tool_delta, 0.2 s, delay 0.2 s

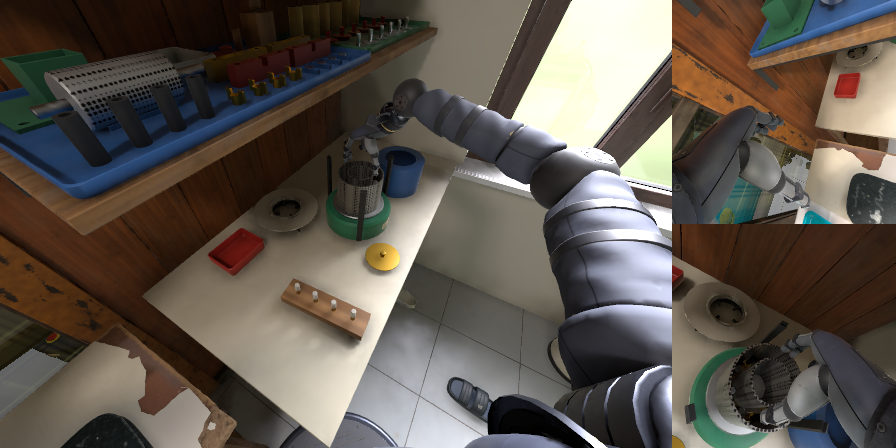R 72 376 604, 0 100 0, -70 0 71, 87, tips 15 -4 124, 24 98 126, 6 97 125, -10 40 66, -22 39 60. L -446 161 69, 0 100 0, 23 0 -97, 96, tips 15 12 123, 21 -106 124, 4 -106 125, -13 -107 122, -28 -104 102. Base. Head -13 46. Camera 592, 0 72 70, 100 0 0

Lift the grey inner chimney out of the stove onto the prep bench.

R500501512500500500498t500503500i500498500m500498500r500500500l500500500 L500500500 E501500
